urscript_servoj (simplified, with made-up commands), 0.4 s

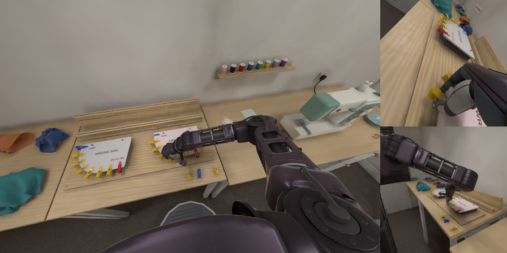R joints 60 31 -102 103 46 -35 20, 397 32 53, -2 1 -100, 38 92 0, 6, tips 13 25 105, 13 51 106, 5 37 56, -9 35 50, -18 34 45. Torso joints 767. Base. Head -12 53. Camera 123 -17 671, 58 -12 -80, -21 -98 0
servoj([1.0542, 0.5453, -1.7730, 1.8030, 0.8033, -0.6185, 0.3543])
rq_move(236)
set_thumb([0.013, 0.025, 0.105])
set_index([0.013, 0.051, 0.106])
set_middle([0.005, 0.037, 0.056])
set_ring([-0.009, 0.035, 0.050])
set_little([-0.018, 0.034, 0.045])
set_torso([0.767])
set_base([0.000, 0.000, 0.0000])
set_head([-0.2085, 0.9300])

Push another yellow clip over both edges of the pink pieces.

servoj([1.0600, 0.5447, -1.7740, 1.8004, 0.8118, -0.6177, 0.3491])
rq_move(231)
set_thumb([0.013, 0.023, 0.105])
set_index([0.013, 0.053, 0.106])
set_base([0.000, 0.000, 0.0001])
set_head([-0.2059, 0.9300])
